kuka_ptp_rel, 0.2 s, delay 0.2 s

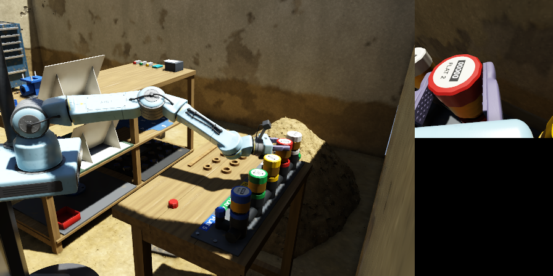R joints -3 83 -55 54 13 -41 -119, 904 -231 158, 97 -22 -4, -22 -97 3, 57. Torso joints 583. Base. Camera 341 -1201 674, 25 88 -41, 97 -26 3

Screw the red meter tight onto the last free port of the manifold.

PTP_REL {A1 0.14, A2 0.43, A3 -0.04, A4 -0.40, A5 0.39, A6 0.04, A7 -0.20}
GRIP(47.2)
